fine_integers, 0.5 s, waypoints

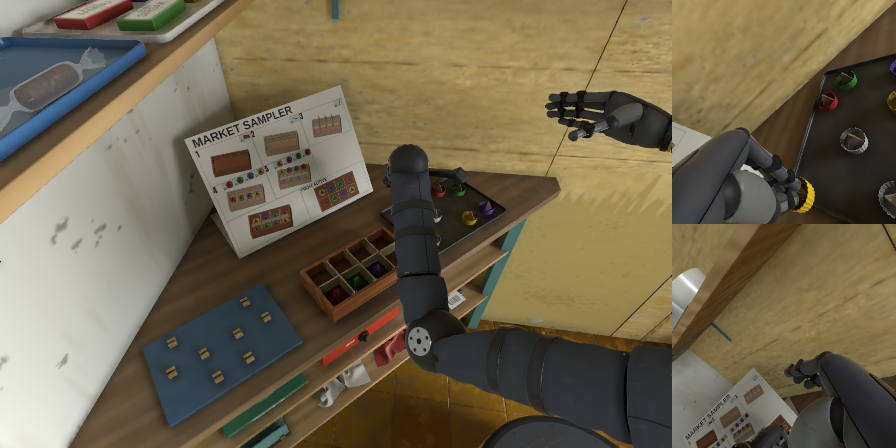R 490 18 368, 51 84 -19, 85 -53 0, 96, tips 15 -12 123, 21 106 124, 4 106 125, -13 107 122, -28 104 102. L 679 193 97, 9 3 -100, -83 56 -5, 0, tips 15 -39 125, 24 -50 126, 6 -51 126, -10 -41 61, -22 -40 55. Camera 125 591 693, 65 -26 -71, -41 -91 -3
48961,1797,36778,-17811,-9896,-14631,9600,1496,-1202,12307,2110,10563,12424,396,10632,12533,-1253,10667,12163,-2813,10435,10223,67887,19281,9745,-14270,26929,-163,0,1465,-3947,12473,2388,-5033,12576,598,-5101,12565,-960,-4101,6071,-2154,-4027,5483

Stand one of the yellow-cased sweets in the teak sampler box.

48946,1832,36780,-17819,-9895,-14636,9600,1492,-1200,12307,2113,10562,12425,393,10631,12533,-1256,10666,12164,-2815,10434,10224,60608,24175,10369,-20799,21746,19,9,1542,-4400,12336,2302,-4750,12486,585,-4895,12467,-969,-4069,6102,-2127,-3975,5547
